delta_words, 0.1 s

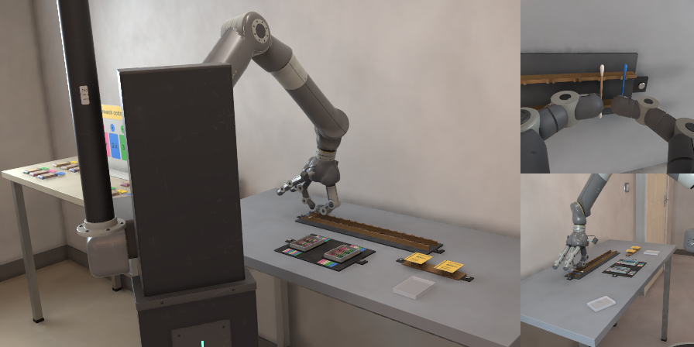R 141 540 1669, -18 97 17, -69 -25 68, 7, tips 0 -17 158, 30 125 157, 0 14 160, -30 123 159. Base. Camera 580, -1 24 97, 100 5 0

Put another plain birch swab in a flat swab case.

R right 1 down 1 away 1 tipaway 0 close 1t500500500i500500500m500500500r500503497 B500500500
